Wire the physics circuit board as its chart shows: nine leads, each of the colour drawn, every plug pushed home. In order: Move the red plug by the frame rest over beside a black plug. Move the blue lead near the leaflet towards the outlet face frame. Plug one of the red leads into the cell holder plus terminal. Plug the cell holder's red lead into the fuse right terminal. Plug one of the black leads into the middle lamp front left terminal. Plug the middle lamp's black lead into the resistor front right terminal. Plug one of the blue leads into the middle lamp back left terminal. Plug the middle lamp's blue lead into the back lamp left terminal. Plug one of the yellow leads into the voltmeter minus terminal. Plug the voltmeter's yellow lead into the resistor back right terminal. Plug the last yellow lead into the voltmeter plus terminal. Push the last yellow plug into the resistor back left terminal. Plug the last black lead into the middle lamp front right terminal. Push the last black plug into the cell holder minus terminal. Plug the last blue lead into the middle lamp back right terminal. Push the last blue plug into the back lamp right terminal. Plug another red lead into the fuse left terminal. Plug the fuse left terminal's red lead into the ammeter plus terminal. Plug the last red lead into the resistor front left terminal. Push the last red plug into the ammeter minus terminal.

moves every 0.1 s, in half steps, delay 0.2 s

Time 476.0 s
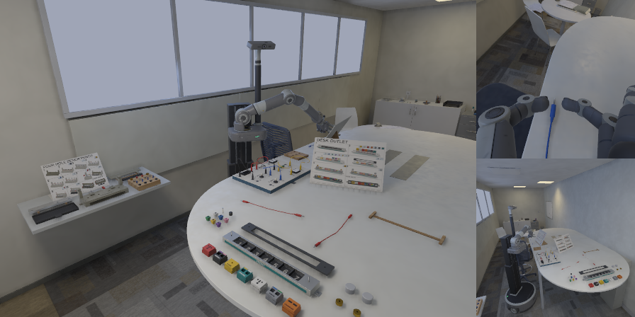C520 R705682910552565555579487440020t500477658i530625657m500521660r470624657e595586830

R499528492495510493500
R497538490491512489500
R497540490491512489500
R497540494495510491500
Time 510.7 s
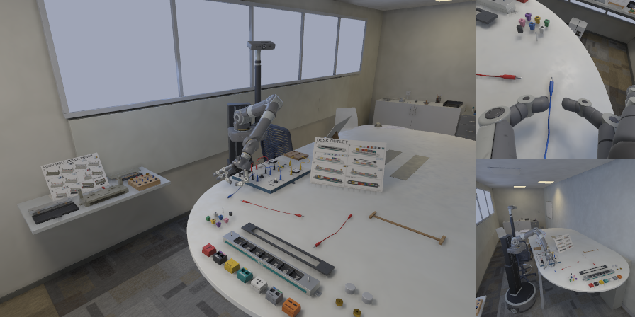C520 R487684637458570442414489549020t500477657i530625657m500521660r470624657e558585750

hold
R495508490
R490516477
R485522469
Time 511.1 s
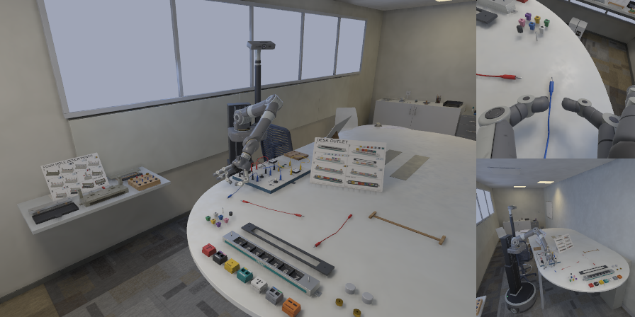C520 R486684636458570442414489549020t500477657i530625657m500521660r470624657e558585750

R481526466
R481528468
R485530471
R492532481
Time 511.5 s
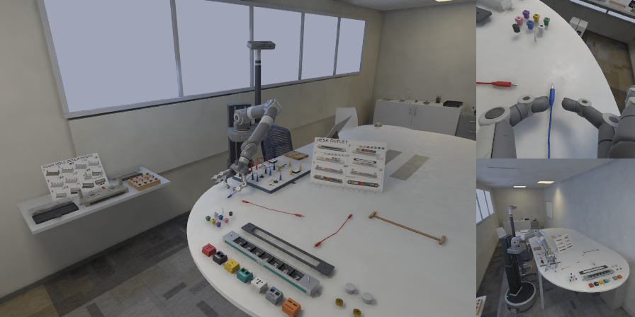C520 R483689629458571443414489549020t500477657i530625657m500521660r470624657e556592745

R497528494500500502500
R500518498
R502510500t500504501m500496500
R498504502m500495500
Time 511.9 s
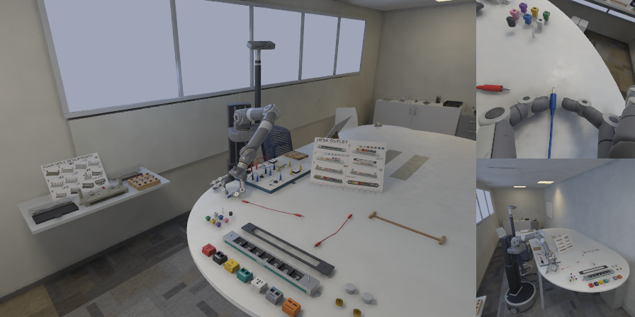C520 R481696626458570443414488549020t500477657i530625657m500521660r470624657e553599741

Rt500504500m500495500
Rt500504500m500495500
Rt500504500m500495500
Rm500495500
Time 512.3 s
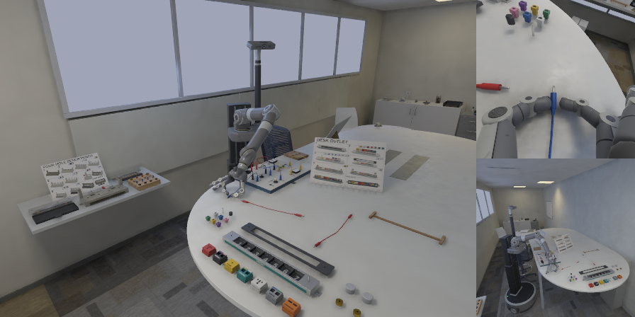C520 R481697626458570443414488549012t500481658i530625657m500516660r470624657e553600741

R500500500t500504500m500495500
Rt500504500m500495500
Rt500502499i500499501m500496498r500500501
Rt500506495i500494505m500489492r500497503
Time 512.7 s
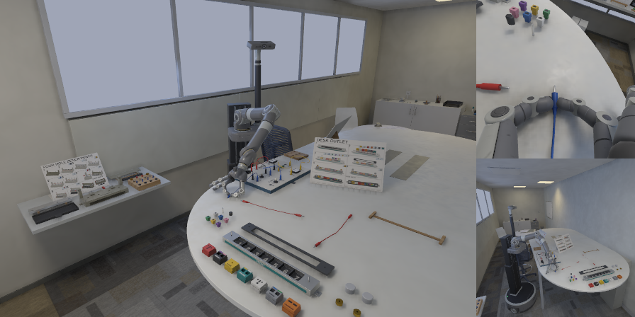C520 R481697626458570443414488549004t500484659i530625657m500512661r470624657e553600741

R500502498t500510492i500493506m500481487r500493506
Ri500493506r500493506
R502500500t500508494i500492506m500486491r500492506
R502498500t500510493i500492506m500483489r500492506
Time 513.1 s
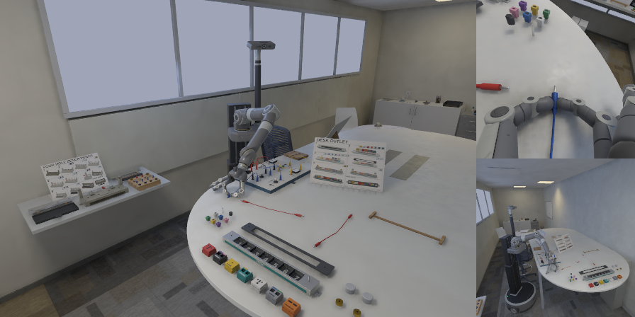C520 R481697626457570443414488549004t500484658i530620661m500511660r470623659e553600741

R502494498t500511493i500492506m500481488r500492506
R502488498t500513492i500492505m500479486r500492506
R500482500t500514491i500492505m500477484r500492506
R498486500t500513492i500492505m500479486r500492505
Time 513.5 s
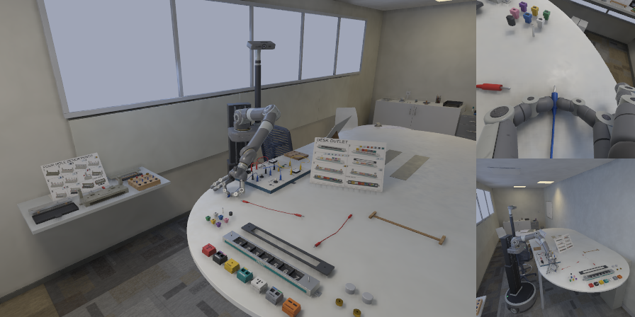C520 R481695626457570443414487549004t500484658i530611668m500511660r470616663e554600741

Rt500510494i500492505m500484490r500492505
R500500500t500506496i500492504m500489494r500492505
Ri500496502r500492505
R498498500r500492504
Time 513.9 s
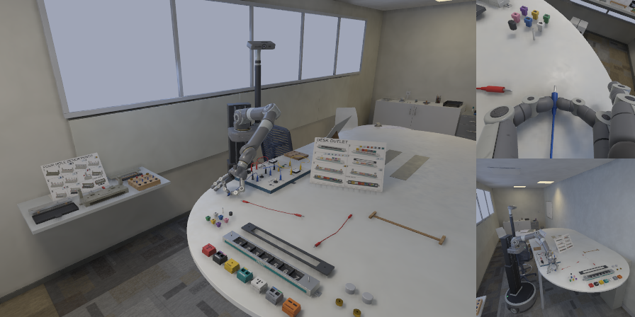C520 R481693626458570443414488549004t500484658i530603673m500511660r470608669e554598741

Ri500498500r500492504
Rt500507496i500498500m500488493
Rt500509495m500486491r500495502
Rt500510493i500498501m500484489
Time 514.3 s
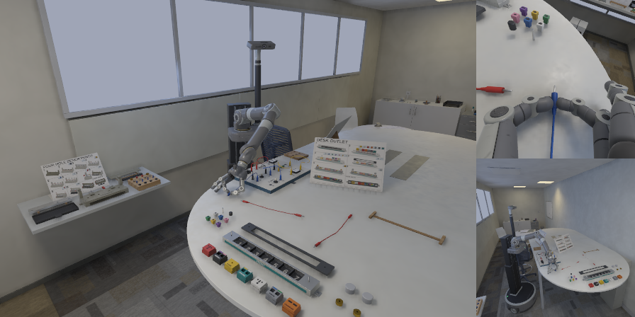C520 R481693626457570443414488549004t500484658i530597675m500511660r470599674e554598741

R502502500t500512493m500481488
R502488500t500514491m500478485
R502464500m500477484
R506438501500498498500t500515491m500478485r500498501
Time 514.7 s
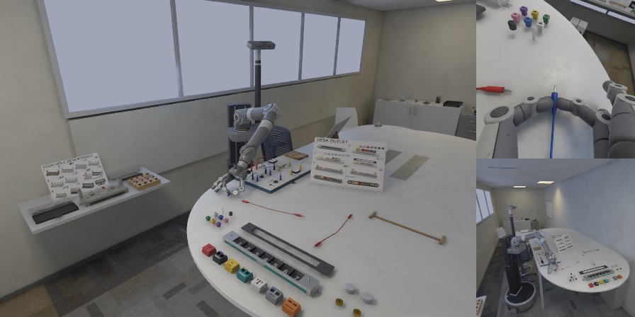C520 R481693626457570443414487549004t500484658i530595676m500511660r470597675e554599741

R516418503504492496500t500511494i500497501m500483490r500497502
R528426500511480493500t500508496m500488494r500496502
R537454493517466491500t500509495i500499501m500485492r500498501
R533474487521456492500t500511494i500501500m500483490r500501500
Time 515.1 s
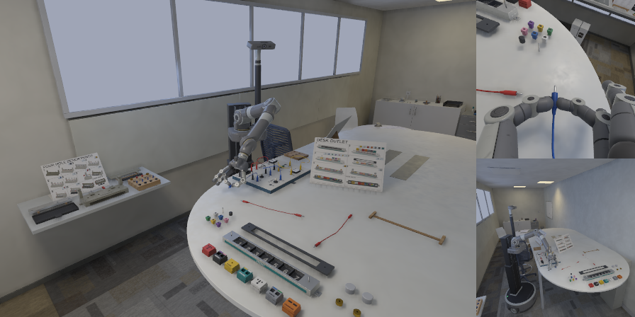C520 R484678626462572442411488544004t500484658i530593677m500511660r470594677e554589745

R533482485523450492500t500512492m500481487r500502499
R535484485525450494500t500514491i500501499m500479485
R539484485528452497500t500515490m500477484
R547486486530456501500t500516490m500476483
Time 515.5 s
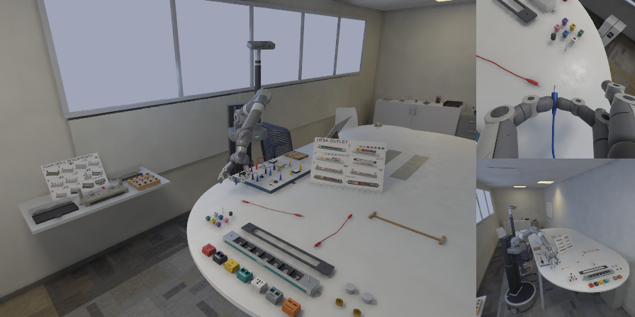C520 R492673624485582446401489511004t500484659i530593677m500511661r470593677e538574745

R557488487528460504500
R565488492525462510500
R570492498520462518500
R566496502518460522500
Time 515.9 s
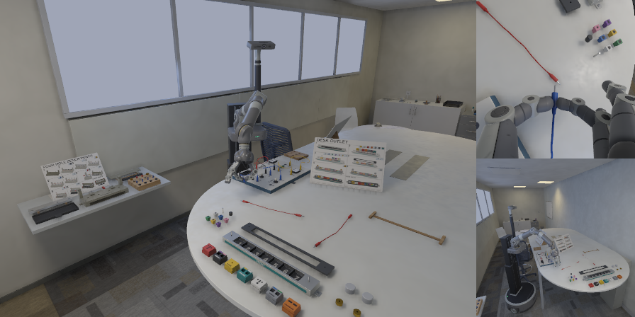C520 R504670621498592462404487476004t500484659i530594676m500511661r470594677e530576740

R558496505516460524500
R547498508518460528500t500514491m500478485
R543500512519460530500t500516490m500476483
R543500512519460532500
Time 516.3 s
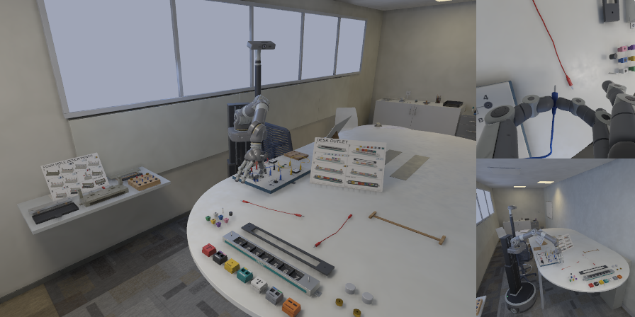C520 R518669622491596473419477445004t500484659i530594676m500511661r470594677e534583738

R543500514517460532500
R542500520517462534500
R540500524515462535500
R538502523513462535500e556520521
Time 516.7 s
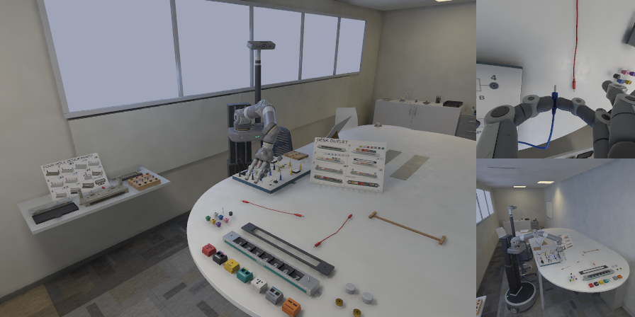C520 R527669626474595481448470420004t500484659i530594676m500511661r470594677e540591737

R536502527513460535500
R535502533513460533500t500514491m500478485
R535500537511462533500t500516489m500476483
R530502543511462531500
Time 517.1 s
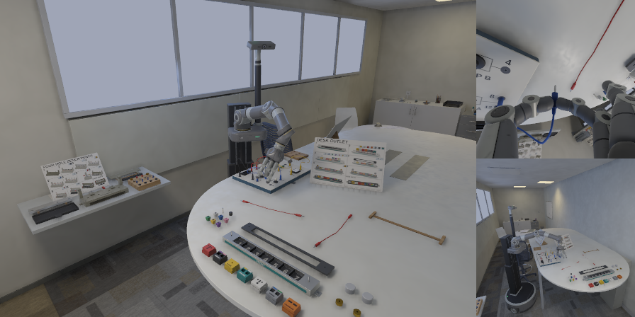C520 R535669631456587479483469406004t500484659i530594676m500511661r470594677e552594742

R532502551518464528500
R527500559522466524500
R523504562526468520500
R515522552525476516500
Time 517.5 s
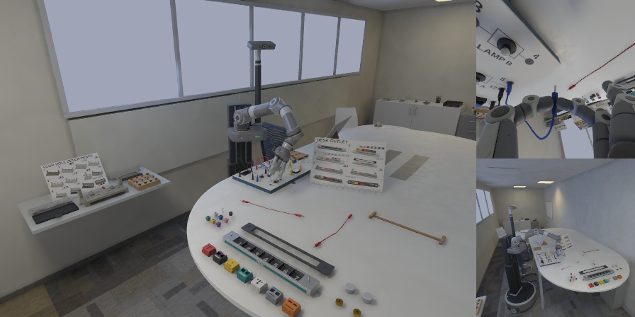C520 R542669641444579474518480404004t500484659i530594676m500511661r470594677e565590753

R507550529517488510500
R503560510510498505500
R500546502t500515490m500476484
R500524500t500512493i500498501m500481489r500498501
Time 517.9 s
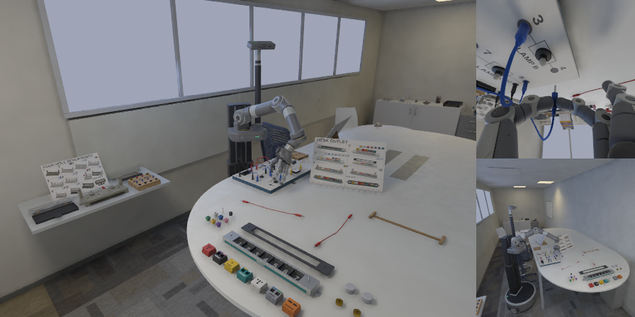C520 R545676651440577476534497406004t500484659i530594676m500511661r470594677e571588759

R500508502t500509495i500497501m500487493r500497501
R500502500i500498501r500499501
Ri500501500r500501500
Rm500486492
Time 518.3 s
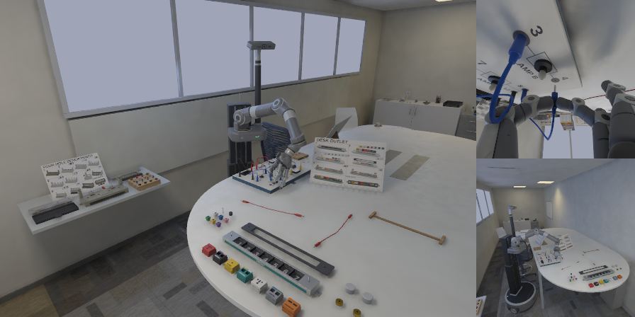C520 R545681651440577477533498406004t500484659i530592677m500511661r470592677e571592757

R498498500
hold
hold
hold
R498510502
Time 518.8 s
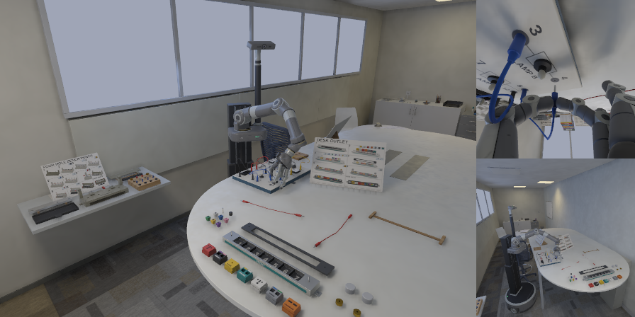C520 R545681651440577477533498406004t500484659i530594677m500511661r470594677e571592757

R498518502
R496516500
R498508498
R498504498
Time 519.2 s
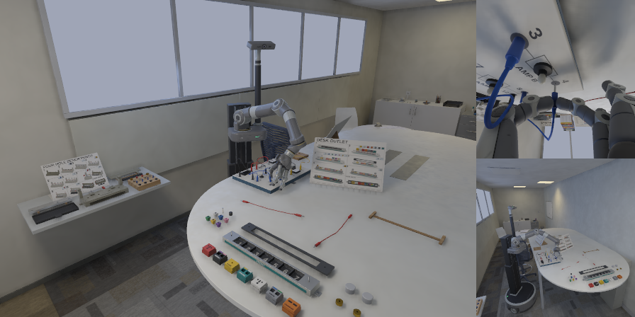C520 R544683651440577477533498406004t500484659i530594677m500511661r470594677e571593757

R498504500
R498506500
R500506500
hold
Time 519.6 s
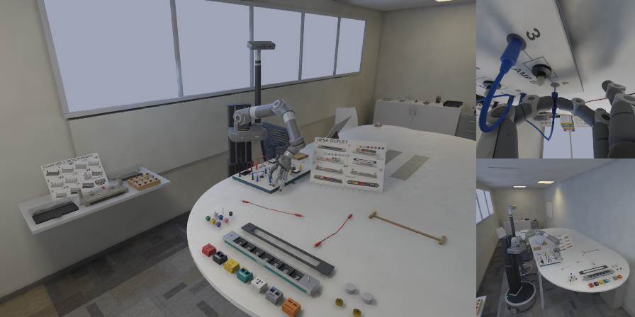C520 R544685651440577477533498406004t500484659i530594677m500511661r470594677e571594757

hold
hold
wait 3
R502502502
R506502503
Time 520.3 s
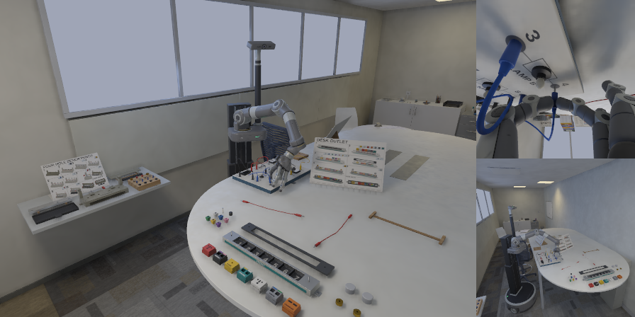C520 R544685650440577477533498406004t500484659i530594677m500511661r470594677e571594756

R506502503t500510494m500485491r500501499
R504504500t500511493i500501499m500483489
R502506500t500513492m500481488
R500510500t500514491m500478486
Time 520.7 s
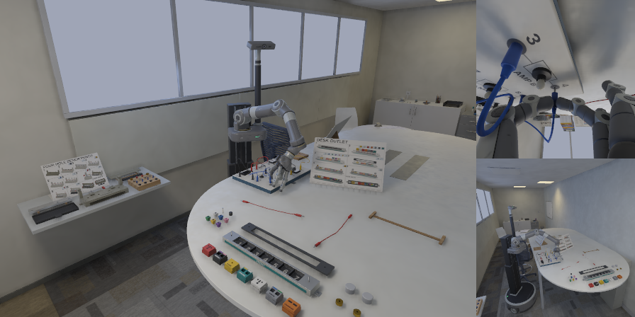C520 R545685651440577477533498406004t500484659i530594677m500511661r470594677e571595757

R500514500t500516490m500476484
R500514500t500517489m500474482
R500508500
hold
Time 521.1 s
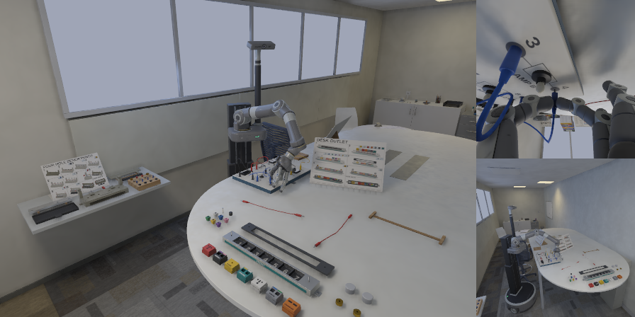C520 R545687651440577477533498406004t500484659i530595676m500511661r470594676e572596756

hold
hold
hold
hold
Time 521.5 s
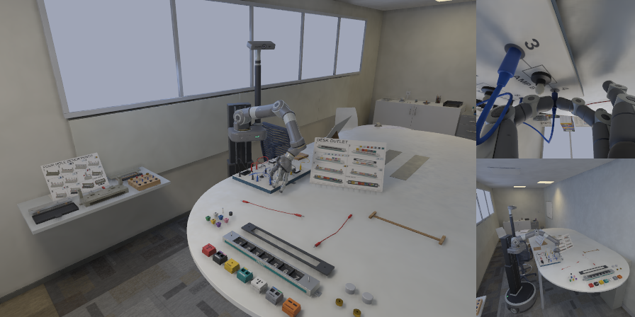C520 R545687651440576477533498406004t500484659i530595676m500511661r470595676e572596756

Rt500515490i500503499m500477484r500503499
R500502500500498496500t500507494i500513493m500489491r500514493
R500498500506498480500t500498498i500521488m500503497r500521488
R498492500509498465500t500494500i500526483m500508499r500516490e455438484
R494482499510498457500t500494500m500509500r500516489e439426481
R494478499512500455500i500511491r500513490
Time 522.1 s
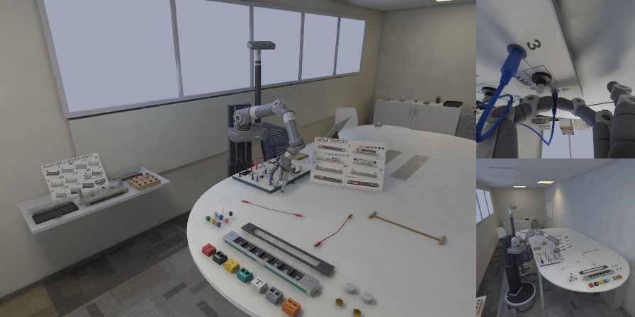C520 R545687651442579477534498406004t500484659i530601673m500511661r470602673e569592756

R494482497512500455500t500498500m500503501
R492490495512498455500i500501499
R490494495510498455500i500503497
R490496497510498457500t500506500i500502498m500496500
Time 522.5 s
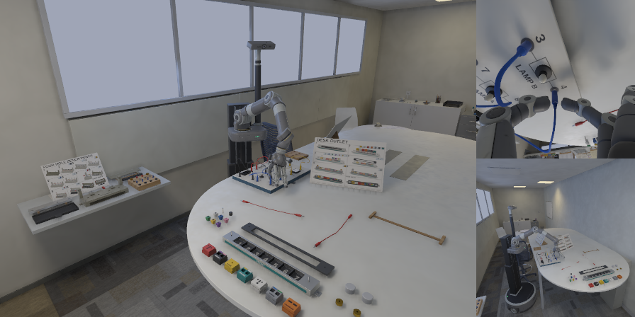C520 R545684651474595485534495406018t500479658i530623658m500520660r470623658e554578751

R492498497506500472500m500495500
R496500498503500488500t500505500m500495500
Rt500504500m500495500
Rt500503500m500495500
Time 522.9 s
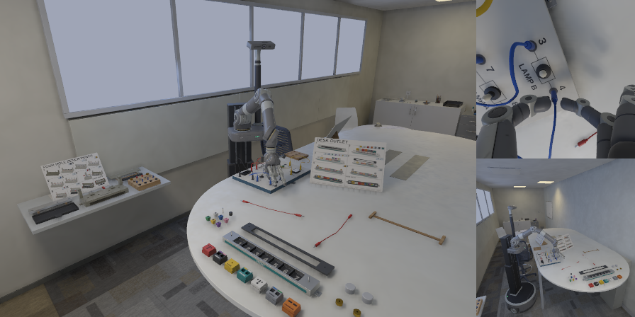C520 R544683650501600492533492406012t500482658i530622660m500517660r470624658e539572745

Rt500498500m500495500
Rm500494499
Rt500503498i500502498m500495497r500499500
Rt500508495i500499501m500492494r500496503
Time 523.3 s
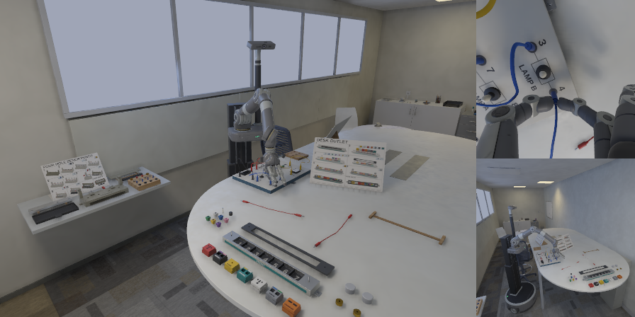C520 R544683650503600492533492406005t500484659i530621660m500512661r470624658e537572745

R500500500t500512494i500495504m500488492r500492506
R502500500i500492506r500492506
Ri500491507m500485491r500495504
R502502500t500511494i500492506r500498502
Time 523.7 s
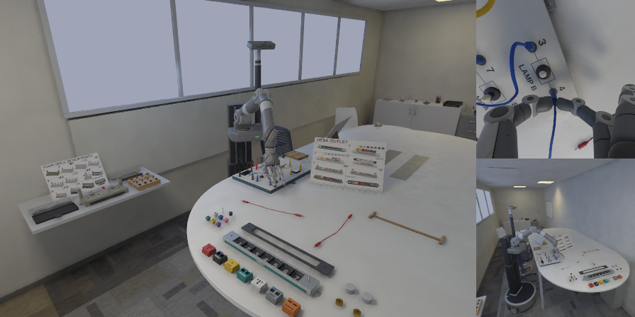C520 R544684650503600492533492406004t500483658i530619662m500511660r470616664e537572745

R500506500i500492505
R500510500i500496502r500499500
R500514500
R500518500i500495502r500497502
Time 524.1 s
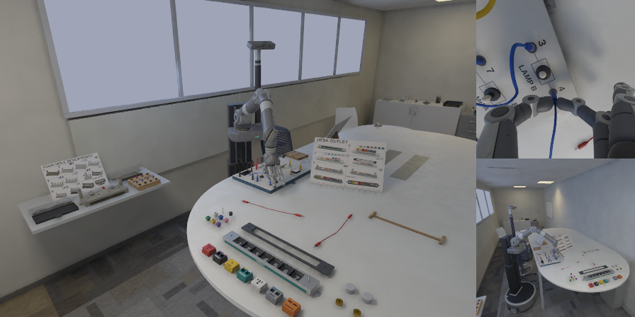C520 R544684650503600492533492406004t500484658i530609669m500511660r470609669e538572745

R500522500i500493504r500494504
R500524500i500492505r500493504
R500524498i500492504r500497502
R500524500i500496502
